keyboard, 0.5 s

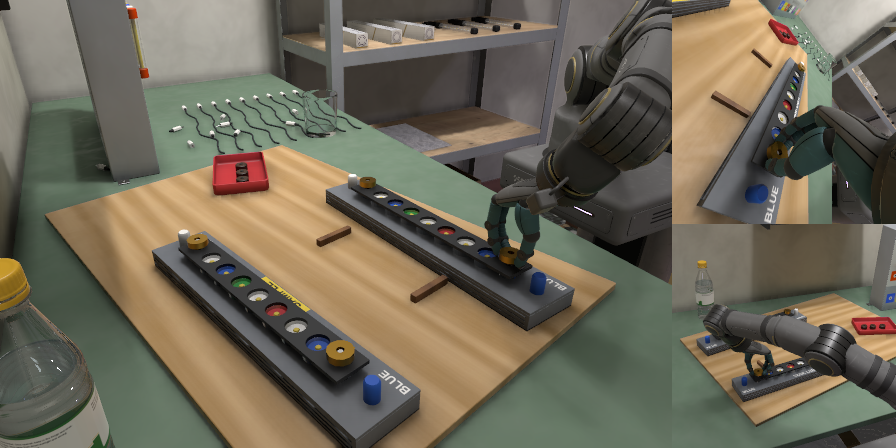R 207 339 549, 0 100 0, -39 0 92, 21, tips 12 21 105, 18 55 105, 3 54 106. Base. Camera 411, -1 47 88, 100 3 0

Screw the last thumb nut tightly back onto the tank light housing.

> r1 q3 x1 thumb -3 -14 3 index 0 6 2 middle 0 6 3
